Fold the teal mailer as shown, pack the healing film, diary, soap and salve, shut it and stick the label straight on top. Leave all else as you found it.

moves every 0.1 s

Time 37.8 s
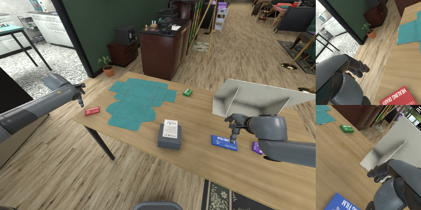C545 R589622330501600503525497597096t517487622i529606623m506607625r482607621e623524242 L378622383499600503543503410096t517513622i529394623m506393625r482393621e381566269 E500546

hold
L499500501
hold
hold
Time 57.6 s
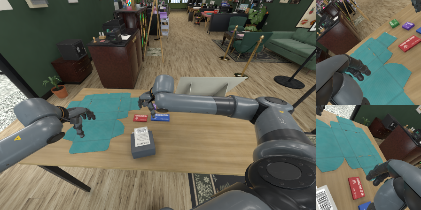C542 R476608358500600500429500571082t517497624i528596625m506596625r483597621e582568322 L408608326500600500509500400083t517503624i528404625m506403625r483403621e376567218 E476542

E398485
E432490
hold
hold
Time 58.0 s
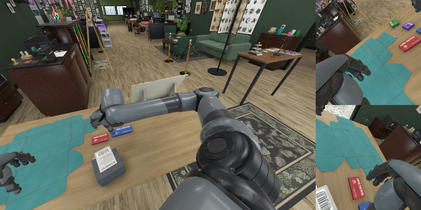C539 R432609341500600500409500541082t517497624i528596625m506596625r483597621e545569344 L380609287500600500543500410083t517503624i528404625m506403625r483403621e388568174 E455539

hold
hold
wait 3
B500500502
B500500508
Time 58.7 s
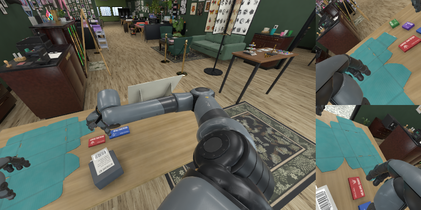C539 R430610340500600500408500540082t517497624i528596625m506596625r483597621e543569344 L379609285500600500545500411083t517503624i528404625m506403625r483403621e389568172 E454539

B500500518
B500500527
R499499498 L499500498 B500500535
B500500542
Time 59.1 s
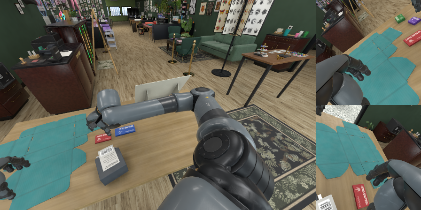C539 R430609339500600500408500540082t517497624i528596625m506596625r483597621e543569344 L379609285500600500545500411083t517503624i528404625m506403625r483403621e388568172 E454539

B500500548
B500500554
R499500500 B500500560
L499500499 B500500566
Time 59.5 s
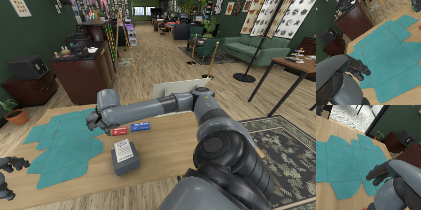C539 R430609339500600500408500540082t517497624i528596625m506596625r483597621e539569345 L379609285500600500545500411083t517503624i528404625m506403625r483403621e390568169 E454539

B500500571
B500500575
B500500578
B500500581
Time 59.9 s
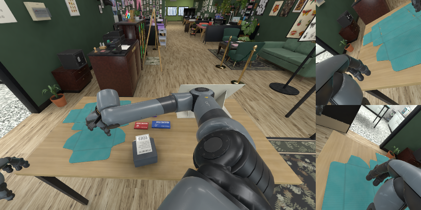C539 R430609339500600500408500540082t517497624i528596625m506596625r483597621e542569344 L379610285500600500545500411083t517503624i528404625m506403625r483403621e389568172 E454539

R500500499 B501500583
B501500584
L500500499 B500500584
B500500583
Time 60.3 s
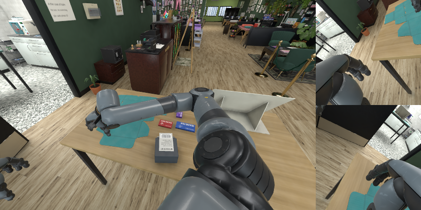C539 R430610339500600500408500540082t517497624i528596625m506596625r483597621e543569344 L379610285500600500545500411083t517503624i528404625m506403625r483403621e389568172 E454539

B500500582
B500500579
B500500575
B500500571
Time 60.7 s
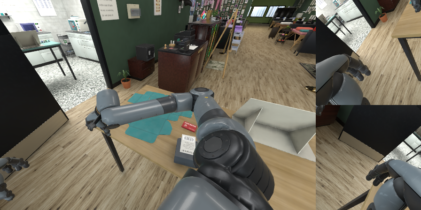C539 R430610339500600500408500540082t517497624i528596625m506596625r483597621e542569345 L379610285500600500545500411083t517503624i528404625m506403625r483403621e389568172 E454539

B500500567
R501499500 B500500562
B500500555
L501500501 B500500549
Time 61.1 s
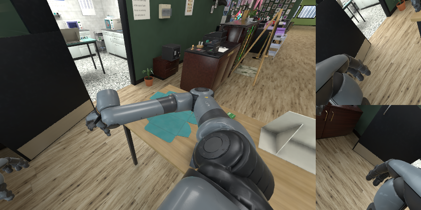C539 R430609339500600500408500540082t517497624i528596625m506596625r483597621e542569345 L379610285500600500545500411083t517503624i528404625m506403625r483403621e389568172 E454539

R501500501 B500500541
B501500534
L501499501 B501500526
R501500501 B500500519
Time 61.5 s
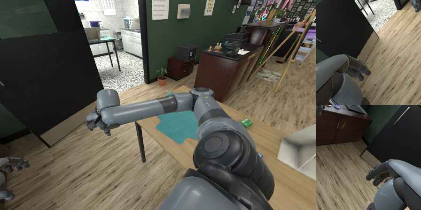C539 R430609339500600500408500540082t517497624i528596625m506596625r483597621e543569345 L379610285500600500545500411083t517503624i528404625m506403625r483403621e389568172 E454539

B500500511
L501499501
R501500500 B505500499
B512500498
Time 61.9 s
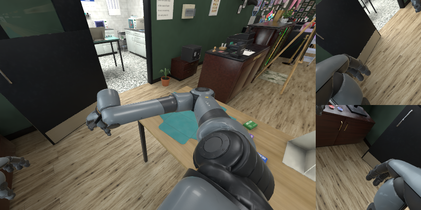C539 R430609340500600500408500540082t517497624i528596625m506596625r483597621e542569345 L379609285500600501545500411083t517503624i528404625m506403625r483403621e388568173 E454539

B519500498
L498502502499500500500 B526500499
B533500498
B539500498
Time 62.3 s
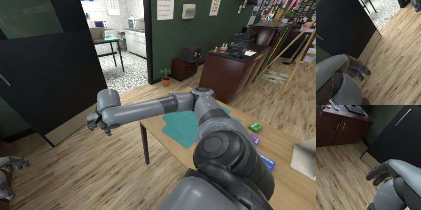C539 R430609340500600500408500540082t517497624i528596625m506596625r483597621e541569346 L379609285500600500545500411083t517503624i528404625m506403625r483403621e387568175 E454539

B545500498
B550500497
B555500497
B559500496
